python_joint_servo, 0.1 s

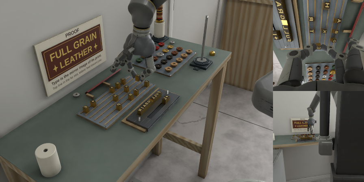R joints -23 30 12 102 -25 50 13, 546 306 73, 11 3 -99, 96 27 11, 11, tips 0 -18 176, 30 99 175, 0 16 178, -30 99 175. Torso joints 803. Base. Camera -170 885 631, 64 -51 -57, -64 -77 -3
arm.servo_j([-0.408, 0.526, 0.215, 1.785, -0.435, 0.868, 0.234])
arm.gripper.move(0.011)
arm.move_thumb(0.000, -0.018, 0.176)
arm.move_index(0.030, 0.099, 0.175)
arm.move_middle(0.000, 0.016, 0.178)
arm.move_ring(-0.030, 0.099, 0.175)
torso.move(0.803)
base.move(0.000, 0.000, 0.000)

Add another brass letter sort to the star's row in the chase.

arm.servo_j([-0.472, 0.430, 0.210, 1.947, -0.430, 0.765, 0.362])
arm.gripper.move(0.000)
arm.move_thumb(0.000, -0.009, 0.172)
arm.move_index(0.030, 0.098, 0.176)
arm.move_middle(0.000, 0.002, 0.172)
arm.move_ring(-0.030, 0.096, 0.176)
